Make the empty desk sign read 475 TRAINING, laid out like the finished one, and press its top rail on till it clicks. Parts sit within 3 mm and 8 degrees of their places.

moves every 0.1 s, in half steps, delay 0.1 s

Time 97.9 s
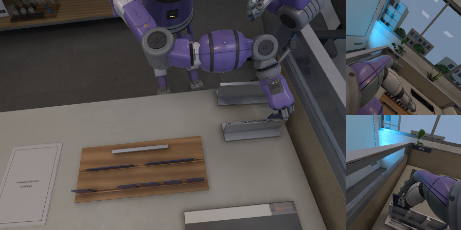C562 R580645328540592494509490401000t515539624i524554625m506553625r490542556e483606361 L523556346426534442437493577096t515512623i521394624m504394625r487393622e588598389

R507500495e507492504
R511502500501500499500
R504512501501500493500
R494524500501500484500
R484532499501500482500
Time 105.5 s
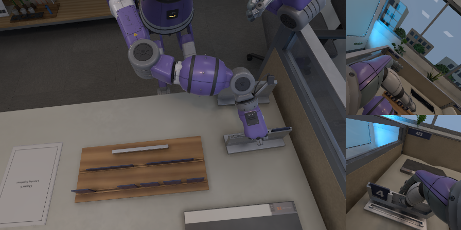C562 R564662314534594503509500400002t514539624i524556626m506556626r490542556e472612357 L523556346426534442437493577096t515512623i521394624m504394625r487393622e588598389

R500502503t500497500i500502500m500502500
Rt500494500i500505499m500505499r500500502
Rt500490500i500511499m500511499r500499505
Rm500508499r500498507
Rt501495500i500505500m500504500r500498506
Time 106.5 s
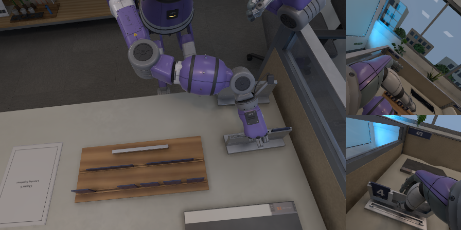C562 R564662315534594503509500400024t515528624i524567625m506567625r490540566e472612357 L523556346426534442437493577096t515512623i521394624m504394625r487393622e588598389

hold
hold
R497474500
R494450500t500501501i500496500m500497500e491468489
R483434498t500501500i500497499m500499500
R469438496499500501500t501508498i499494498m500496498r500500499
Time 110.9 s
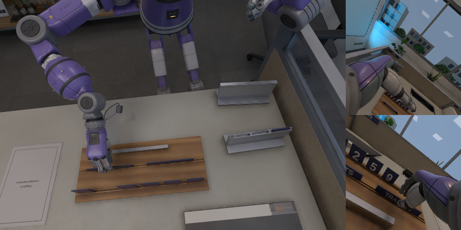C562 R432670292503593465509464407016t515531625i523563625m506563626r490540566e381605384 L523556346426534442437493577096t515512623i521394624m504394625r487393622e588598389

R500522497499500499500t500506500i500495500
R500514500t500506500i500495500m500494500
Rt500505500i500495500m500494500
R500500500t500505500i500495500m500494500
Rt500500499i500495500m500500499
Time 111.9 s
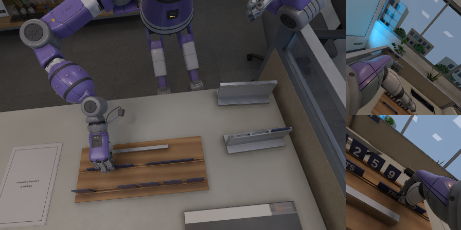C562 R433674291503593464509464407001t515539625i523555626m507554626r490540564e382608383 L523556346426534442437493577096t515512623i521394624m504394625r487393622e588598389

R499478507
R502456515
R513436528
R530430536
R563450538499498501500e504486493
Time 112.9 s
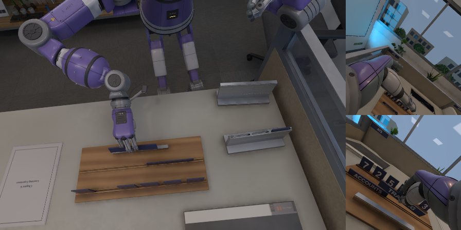C562 R458658306503593462512462408001t516539625i524555625m507554626r490541561e385605378 L523556346426534442437493577096t515512623i521394624m504394625r487393622e588598388

R605494537499498501500e570520442
R608492536499496501500e578514441
R606492538497496503500e584516444
R605494537497496503500e593518449
R606494538499496501500e599518455
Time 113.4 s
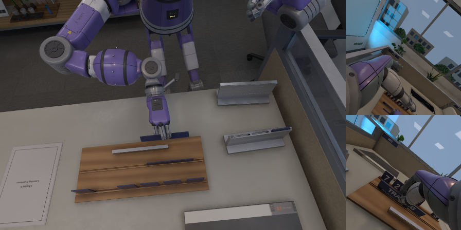C562 R486657315502592461515461409001t516539625i524555625m507554626r490541561e404610364 L523556346426534442437493577096t515512623i521394624m504394625r487393622e588598389

R605492537499496501500e602518463
R606494538499496501500e608516468
R606494538497496503500e611514477
R606494538e613512484
R605492537499496501500e612508494
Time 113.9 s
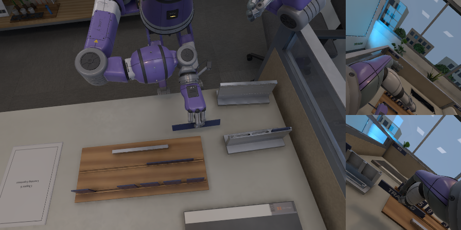C562 R511655324502591459519460410001t516539625i524555625m507554626r490541561e431614354 L523556346426534442437493577096t515512623i521394624m504394625r487393622e588598388

R608492539499496501500e613506501
R605494537497496503500e611506509
R600504530e603508515
R594512519e592508522
R582524508499498499500e573518527
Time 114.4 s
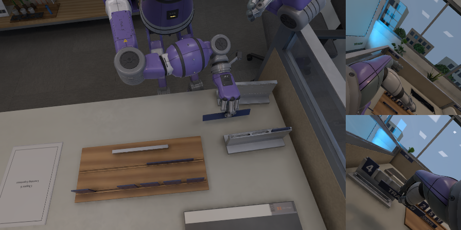C562 R541655333501591458522459411001t516539625i524555625m507554626r490541561e459616355 L523556346426534442437493577096t515512623i521394624m504394625r487393622e588598388

R568530500e555534532
R558536493e545534531
R553538489e544534532
R546534488e537532531
R538528491t499507498r500501499e529524527
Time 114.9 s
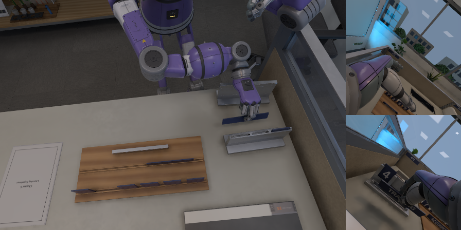C562 R558663333501591458522459412001t516539625i524555625m507554626r490541561e476623363 L523556346426534442437493577096t515512623i521394624m504394625r487393622e588598389

R522518493
hold
R500502500500498500500
hold
R500500500
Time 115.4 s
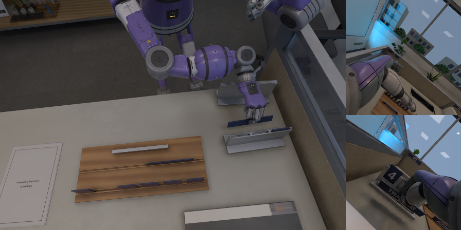C562 R562666332501591458523459412000t515539625i524555625m507554626r490542560e480626367 L523556346426534442437493577096t515512623i521394624m504394625r487393622e588598389

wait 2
R504502484496502504500
R506504470493504507500
R507510469495504506500
R503514473
R502518483
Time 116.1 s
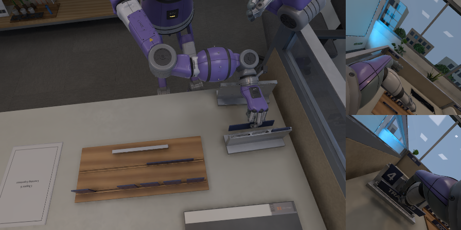C562 R563667327497589455523457413000t515539625i524555625m507554626r490542560e483625368 L523556346426534442437493577096t515512623i521394624m504394625r487393622e588598389

R500518489
R500514492
R500506489
R501502487
R502500489
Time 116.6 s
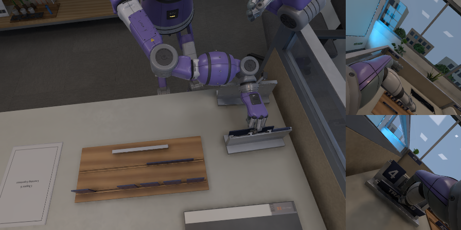C562 R563671324497589455523457413000t515539625i524555625m507554626r490542560e483627369 L523556346426534442437493577096t515512623i521394624m504394625r487393622e588598389

R511500494500500497500
R518500498
R514504499500500494500
R503506500500500494500
R497508500501500493500
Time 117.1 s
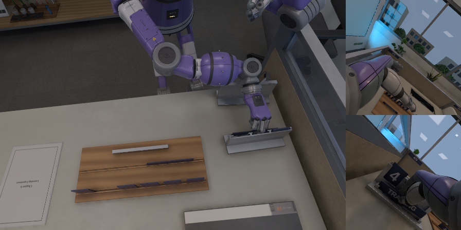C562 R566671322499589455522456413001t514539625i524556625m507554626r490542560e486626370 L523556346426534442437493577096t515512623i521394624m504394625r487393622e588598389

R497506497500500494500t502507498m499496498
R499504499
hold
hold
hold
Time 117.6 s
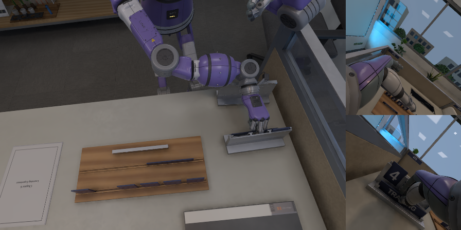C562 R565672322502589455520456413001t515539625i524556625m506554626r490542560e484628370 L523556346426534442437493577096t515512623i521394624m504394625r487393622e588598389

Rt501504499i500498500m500498499
R500500500t499500500i500499500m500499500
R499498501t500499500i500501500m500501500
R500498503t500498500i500502500m500502500
Rt500498500i500503500m500503500
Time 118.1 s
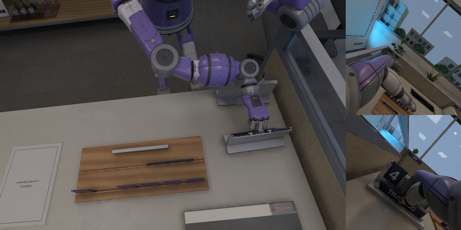C562 R565672323502589455520456413004t515537625i524557626m506555627r490542560e484628370 L523556346426534442437493577096t515512623i521394624m504394625r487393622e588598389

Rt500497500i500503500m500503500
Rt500494499i500506499m500507499r500499502
Rt500496499i500503500m500505499r500499504
Rr500499504
Rr500500503
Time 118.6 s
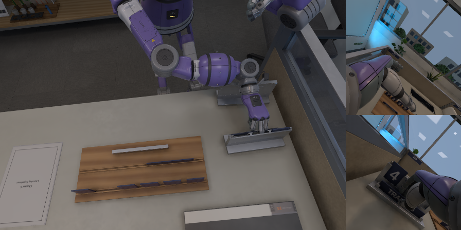C562 R565672323502589455520455413014t514532624i524562625m506560625r490540563e484628370 L523556346426534442437493577096t515512623i521394624m504394625r487393622e588598389

R500492500m500503500r500500502
R499474504e494484489
R496452513e492476482
R495434526m500499500e491474481
R494420536m500499500e492472482
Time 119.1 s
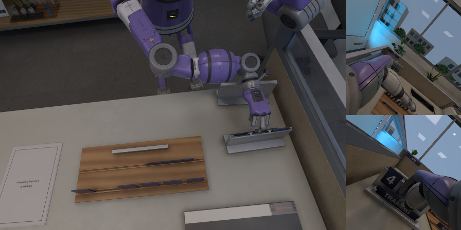C562 R565665325502589455520455413016t515531624i524562626m506563625r490540566e483625368 L523556346426534442437493577096t515512623i521394624m504394625r487393622e588598389

R495410544e495468485
R482410535503500497500i500501500m500501500e485466478
R458426507511500491500e456466465
R435450473515500487500e425480458
R423480445518500484500e405498462
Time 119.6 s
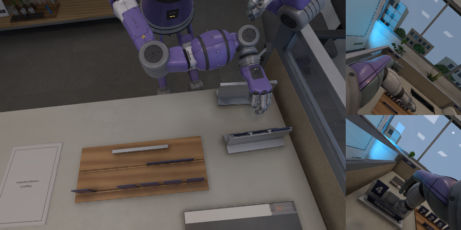C562 R559644331507591459518458411016t515531624i524563626m506563625r490540566e478617362 L523556346426534442437493577096t515512623i521394624m504394625r487393622e588598389

R416500429520500481500e391512468
R416508426520500481500e392516479
R418508427520500481500e395514488
R415506424520500481500e396510495
R416508426519500479500e404508501
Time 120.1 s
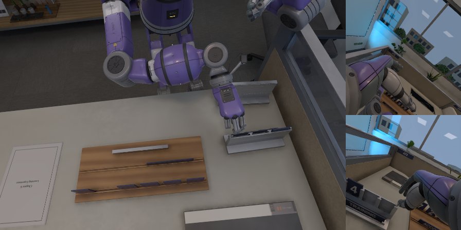C562 R538644314522594475513472405016t515531624i524563626m506563625r490540566e452619355 L523556346426534442437493577096t515512623i521394624m504394625r487393622e588598389

R418508427519500479500e410506507
R415510427519500479500e418502509
R415508427519500479500
R416508426519500479500
R416510426520498481500
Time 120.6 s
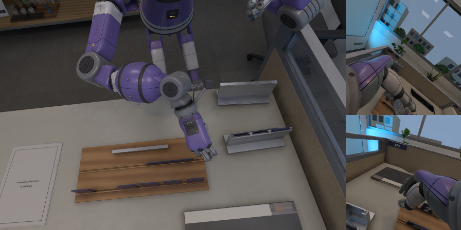C562 R517646296539592491509487401016t515531624i524563626m506563625r490540566e430620356 L523556346426534442437493577096t515512623i521394624m504394625r487393622e588598389

R422516428519498482500
R432528435516500482500
R454542450512502487500
R477546468
R497540486501500499500
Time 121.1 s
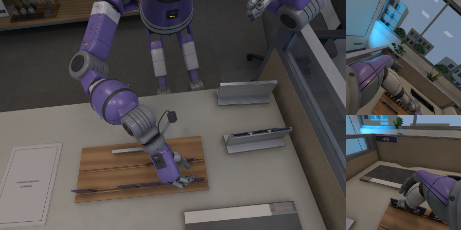C562 R501653280552585505509500400016t515531624i524563626m506563625r490540566e423620358 L523556346426534442437493577096t515512623i521394624m504394625r487393622e588598389

R501520496
hold
hold
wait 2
R511512497
R522524496e520502496
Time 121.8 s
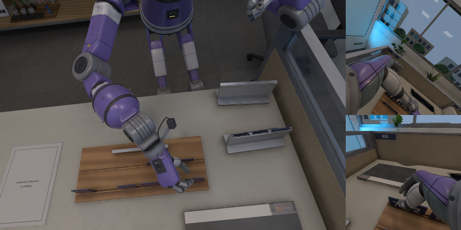C562 R501657279552585505509500400016t515531624i524563626m506563625r490540566e424622358 L523556346426534442437493577096t515512623i521394624m504394625r487393622e588598389

R528532496
R521530495t500502500i500496500m500497500
R515530498t500505500i500494500m500495500
R508526500i500493500m500495500
Rt500504500i499493499m500495500
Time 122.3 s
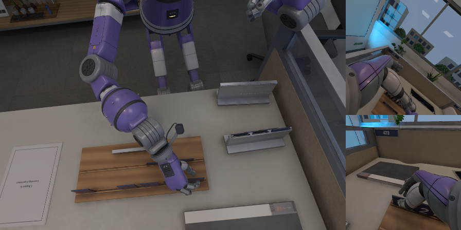C562 R506664278552585505509500400012t515533624i524560626m506560625r490540566e430624358 L523556346426534442437493577096t515512623i521394624m504394625r487393622e588598389

Rt500504500i499493499m500495500
Rt500504500m500495500
R500500500t500499500i500500499m500495500
Rt501504498i499498499m500499499
Rt501509497i499496499m500498498r500500497
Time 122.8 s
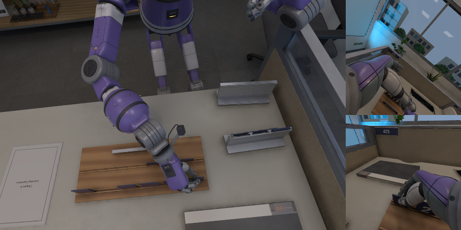C562 R507666278552585505509500400001t515537625i524553626m506554626r490540566e430625358 L523556346426534442437493577096t515512623i521394624m504394625r487393622e588598389

Rt501510497
Rr500500497
R500496500i499495498m499497498r500500497
R500474500
R499444499r500500497
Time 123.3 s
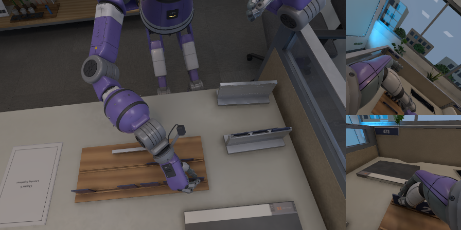C562 R507666278552585505509500400000t515538624i524553626m506554625r490540562e430625358 L523556346426534442437493577096t515512623i521394624m504394625r487393622e588598389

R500416500
R509402505r500501497
R533406520e504458484
R558428537500498503500
R580458552500498506500r500501498
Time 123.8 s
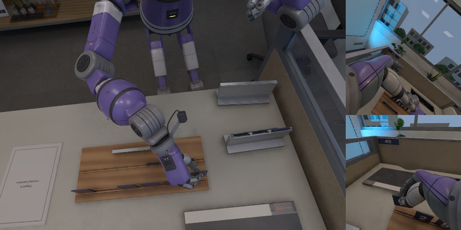C562 R509645280552585504509500400000t515538624i524552625m506554625r490541558e429617355 L523556346426534442437493577096t515512623i521394624m504394625r487393622e588598389

R592478560499498507500
R593492561500498508500
R596490561499498507500e563490493
R599490564499498507500e569486496
R596492564500498506500e572486498
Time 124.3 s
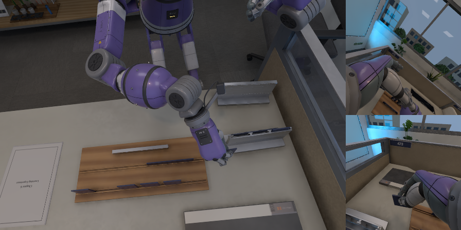C562 R532639295547588505510500401000t515538624i524552625m506554625r490542556e442614353 L523556346426534442437493577096t515512623i521394624m504394625r487393622e588598389

R596490564500498506500
R595492562499498507500
R593494558499498507500
R582502553499498507500
R557520539
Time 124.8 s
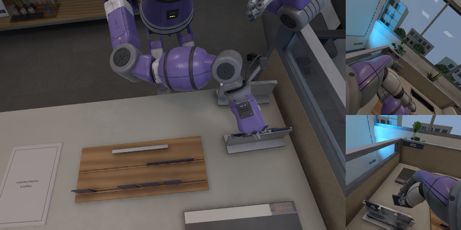C562 R556637311542591505512500401000t515538624i524552625m506554625r490542556e462611354 L523556346426534442437493577096t515512623i521394624m504394625r487393622e588598389

R531534520e524508509
R507528504
R501510501
hold
hold
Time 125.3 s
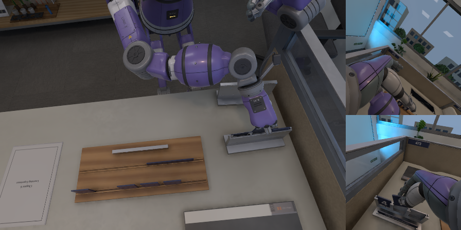C562 R564642316540592505512500401000t515538624i524552625m506554625r490542556e469612356 L523556346426534442437493577096t515512623i521394624m504394625r487393622e588598388

hold
R500506497503510497500e500496500
R498514496504516496500e501490499
R500514497503514497500e500494500
R500512497
R501508496
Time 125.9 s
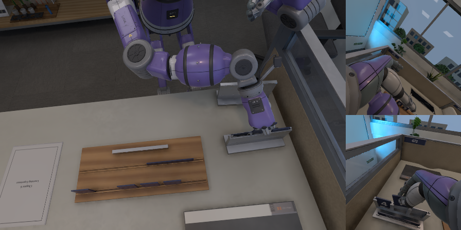C562 R564644315542591503505502400000t515538624i524552625m506554625r490542556e469611356 L523556346426534442437493577096t515512623i521394624m504394625r487393622e588598389

R503504494e501490499
R508502497e504482498
R511502500499500499500m500497499r500501500e506484500
R504512501500500492500
R493520499502500486500
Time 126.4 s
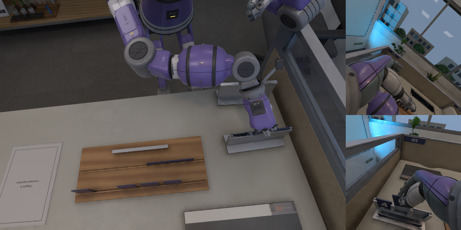C562 R566646315542590503504501400000t514538624i524552625m506554625r490543556e471609356 L523556346426534442437493577096t515512623i521394624m504394625r487393622e588598389

R484534499503500481500
R486538501503500481500
R492538500501500487500
R499532501
R499520501
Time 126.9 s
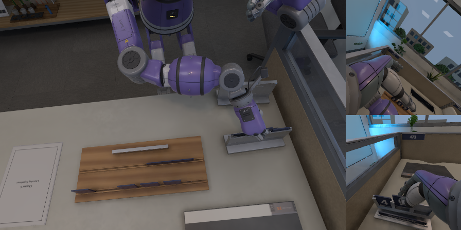C562 R564653315554584504504502400000t514538624i524552625m506554625r490543556e463617356 L523556346426534442437493577096t515512623i521394624m504394625r487393622e588598389

hold
R500502500
hold
Rt501506498m500498499
Rt500502500i500499500m500499500
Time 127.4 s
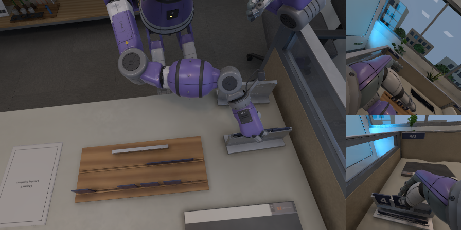C562 R564655315555584504504502400000t514538624i524552625m506554625r490543556e463619357 L523556346426534442437493577096t515512623i521394624m504394625r487393622e588598389

R499500499t500499500i500501500m500501500
R497498500t500499500i500501500m500502500
R499496499t500499500i500502500m500503500
R500496500t500498500i500503500m500503500
Rt500495500i500507500m500506500r500499502
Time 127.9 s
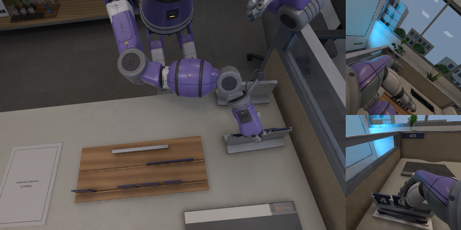C562 R563655315555584504504502400004t514536624i524554626m506556625r490543556e463618356 L523556346426534442437493577096t515512623i521394624m504394625r487393622e588598389

Rt501495500i500508500m500506500r500499505
Rt501497500r500497506
Rr500498506
R500490500r500499505
R499466499e497478492
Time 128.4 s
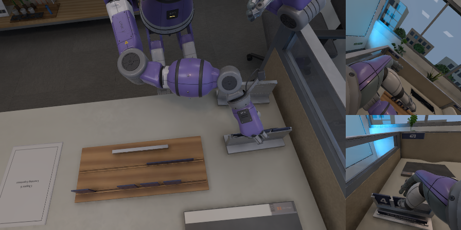C562 R563655315555584504504502400016t515531624i524562625m506563625r490540562e463618356 L523556346426534442437493577096t515512623i521394624m504394625r487393622e588598389

R484450494r500500502e482470487
R457456485500498500500e460478485
R428470472e433484484
R409488466
R399498462501498501500
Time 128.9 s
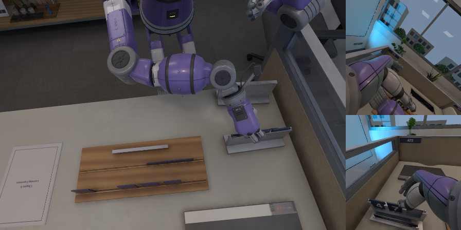C562 R556646312555584504505502400016t515531624i524562625m506563625r490540566e455613353 L523556346426534442437493577096t515512623i521394624m504394625r487393622e588598389

R396504462
R399504462499498501500
R399506465e415496509
R398504463500498500500e418490512
R398502461500498500500e424490515
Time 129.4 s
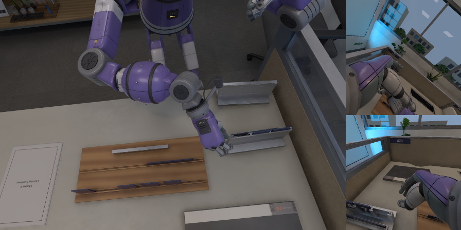C562 R529646302554584504506502400016t515531624i524562625m506563625r490540566e432614354 L523556346426534442437493577096t515512623i521394624m504394625r487393622e588598389

R398502461e429492519
R396504462499498501500e433492520
R396504462e439492522
R401504463e449494521
R398502461e450490522
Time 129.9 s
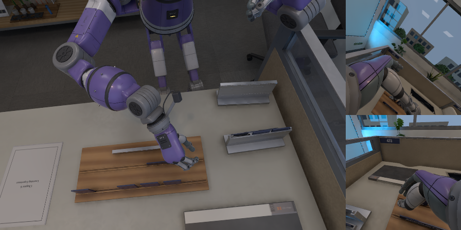C562 R503647292553584505508501400016t515531624i524562626m506563625r490540566e414612359 L523556346426534442437493577096t515512623i521394624m504394625r487393622e588598389

R398504463500498500500
R396502462499498501500
R396504462
R404512463
R419524464500498500500
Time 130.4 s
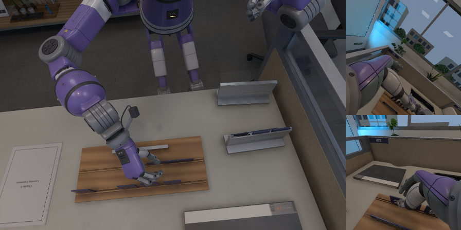C562 R476648282553585505508500400016t515531624i524562626m506563625r490540566e402610364 L523556346426534442437493577096t515512623i521394624m504394625r487393622e588598389

R439536469
R469544480
R491538489499500501500
R501522496
R501506499
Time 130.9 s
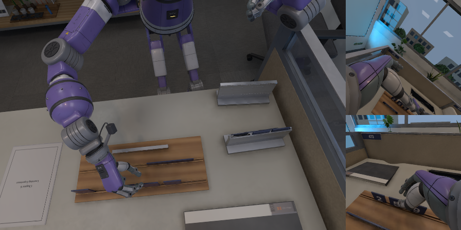C562 R463656276553585506510500400016t515531624i524562626m506563625r490540566e403614365 L523556346426534442437493577096t515512623i521394624m504394625r487393622e588598389

hold
hold
hold
R513512498
R524524495e517504491
R528532496
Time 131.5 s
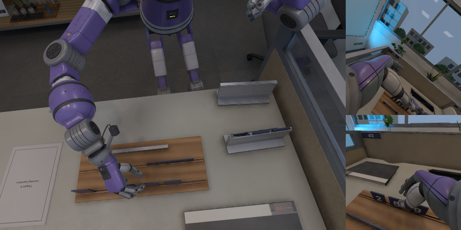C562 R464659275553585505510500400016t515531624i524562626m506563625r490540566e403615365 L523556346426534442437493577096t515512623i521394624m504394625r487393622e588598388

R524530495t500503500i500497500m500498500
R517530499t500505500i500495500m500496500
R508526500t500505500i500494500m500496500
R503514500t500505500i500494500m500495500
Rt500504500i500494500m500495500
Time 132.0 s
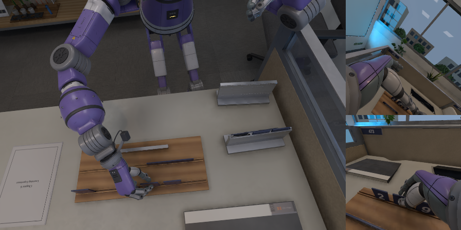C562 R469666275553585505510500400007t515536624i524557626m506559625r490540566e408617363 L523556346426534442437493577096t515512623i521394624m504394625r487393622e588598388

R500500500t500504500i500494500m500495500
Rt500500499i500498499m500495500
Rt500502499i499497499m500499500
Rt501507498i499496498m500499499
Rt501512497i499495498m500498498r500500497
